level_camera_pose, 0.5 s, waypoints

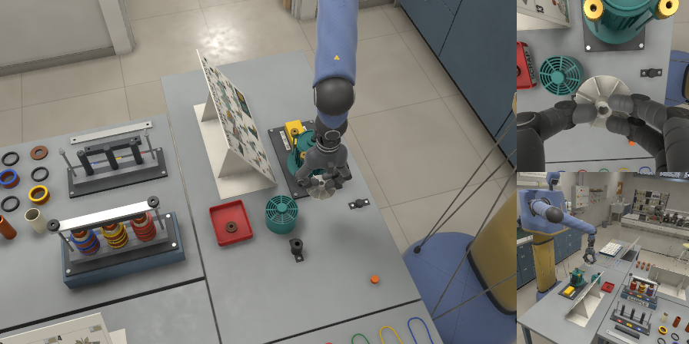R 176 1150 732, 2 100 0, 99 -2 17, 11, tips 0 -18 158, 15 15 160, -15 15 160. Base. Camera 1357, 0 83 56, 100 0 0
R544788433502600500599498517011t500500500i500500500m500500500 B500500500

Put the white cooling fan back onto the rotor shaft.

R542769474503600500599497511000t500504498i500496498m500496498
